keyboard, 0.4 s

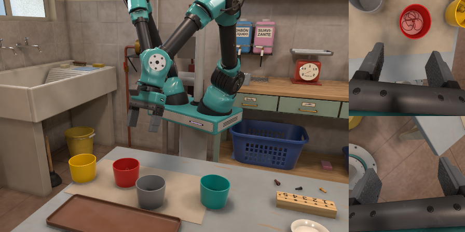R -94 307 1037, 1 90 -43, -70 -30 -65, 94. L -91 283 740, -20 93 -32, -86 -1 51, 70. Camera 454, 0 32 95, 100 -1 0

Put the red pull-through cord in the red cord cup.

L> d30 r33 w23 k1 z24
